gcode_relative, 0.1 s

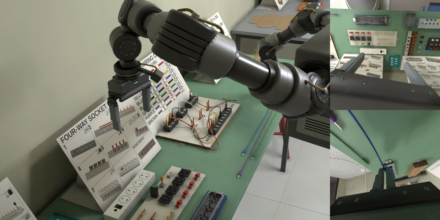R 529 -621 67, 14 -64 -75, 99 14 7, 8. L 450 470 429, 0 0 -100, 0 100 0, 110. Base. Camera -252 1170 998, 56 -67 -49, -78 -62 -5

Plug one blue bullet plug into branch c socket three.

T1 G91 G1 X10.3 Y10.7 Z14.8 A2.7 B-1.6 C-2.3 S0.0
